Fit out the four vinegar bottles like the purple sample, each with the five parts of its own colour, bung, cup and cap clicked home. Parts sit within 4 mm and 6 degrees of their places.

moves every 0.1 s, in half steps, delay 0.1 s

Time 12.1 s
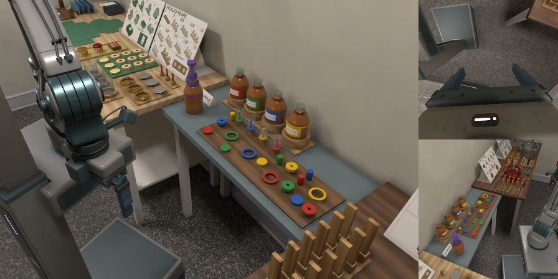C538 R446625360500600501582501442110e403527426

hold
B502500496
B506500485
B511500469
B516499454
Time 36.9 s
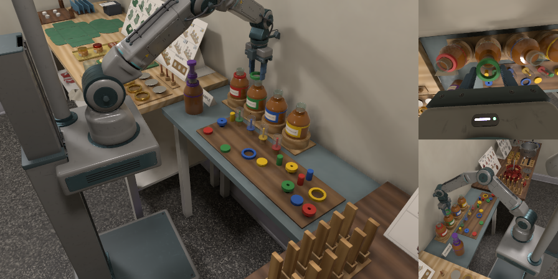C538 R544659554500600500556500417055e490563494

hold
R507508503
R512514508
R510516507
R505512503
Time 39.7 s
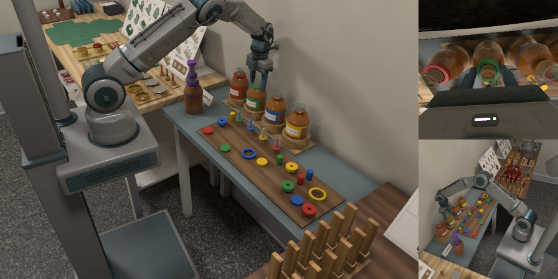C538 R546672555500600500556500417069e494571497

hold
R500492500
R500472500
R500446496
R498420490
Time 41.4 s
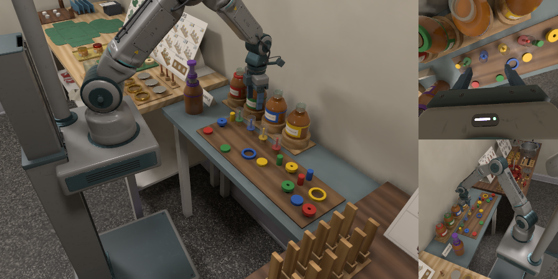C538 R536670511500600500527500404075e485550473

R484564419500518500500
R484564419500520500500
R485566426500518500500
R487572436498516499500
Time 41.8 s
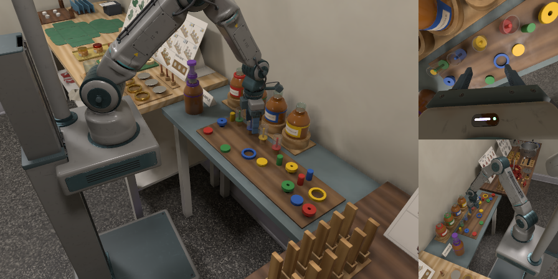C538 R532686491500600501512501401075e489554467

R490570453497512501500
R496556476
R500536491
R498516499
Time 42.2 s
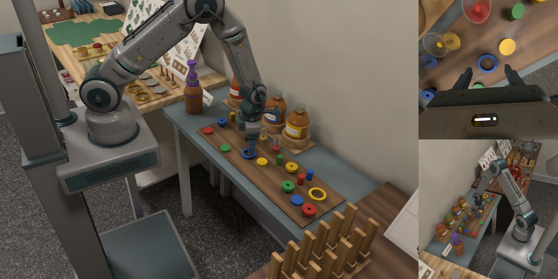C538 R531698485499600500506500400075e495561468

R500504500501500498500
R500500500
hold
hold
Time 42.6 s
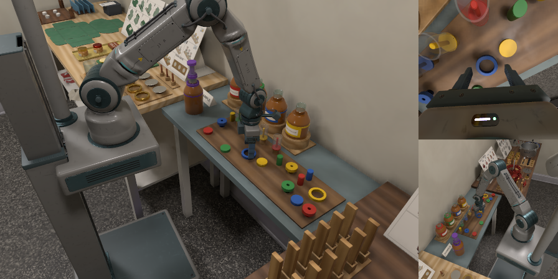C538 R531699485500600500506500400075e495561468

R501514503
R504526506
R505530504
R502522501
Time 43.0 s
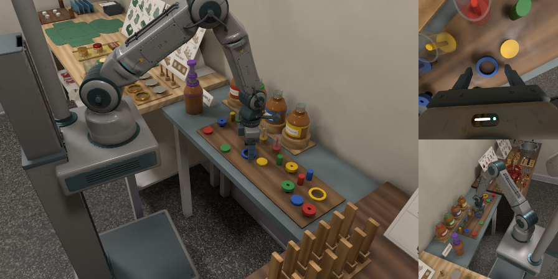C538 R532703485500600500506500400075e497565469

R498512499
R500504500
hold
R500500500500500500460
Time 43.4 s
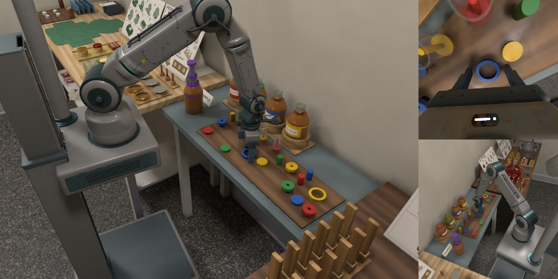C538 R532705485500600500506500400075e498566470

R500500500500500500460
R500500500500500500460
R500500500500500500490
R500500500500500500490
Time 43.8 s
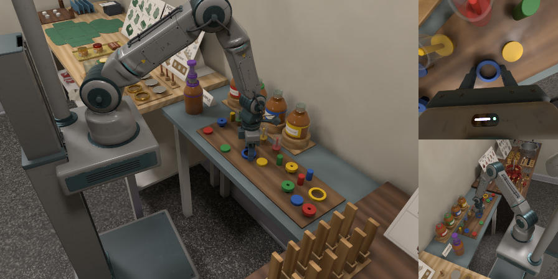C538 R532705485500600500506500400054e498566470

R500500500500500500490
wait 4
R499476502
R502452505
R507428512
R515414523
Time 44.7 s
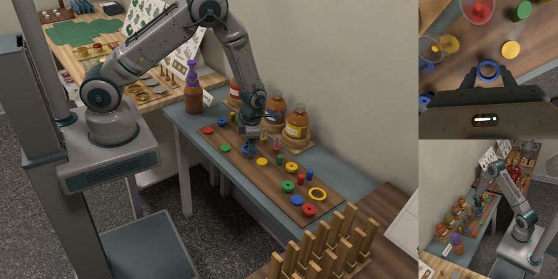C538 R532696487500600500506500400054e494560469

R523410536500492500500e465458490
R529416545499484502500
R538424554499480502500
R542430560500476500500
